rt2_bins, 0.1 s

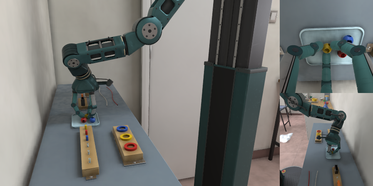R 465 -174 25, 0 0 -100, 70 71 0, 18, tips 0 -16 153, 16 9 153, -15 9 153. Camera 669 640 347, -45 -85 -28, -88 47 1

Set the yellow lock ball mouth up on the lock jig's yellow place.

0 128 128 128 128 128 128 253 128 130 127 125 126 126 131 126 126
